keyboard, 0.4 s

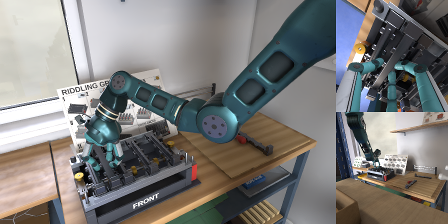R -184 445 531, -4 100 3, 85 2 52, 24, tips 0 -31 153, 13 8 149, -13 8 149. Base. Camera 562, -1 46 89, 100 1 0

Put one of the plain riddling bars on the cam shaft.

> f2 x1 thumb 0 -36 18 index 12 20 11 middle -11 19 10
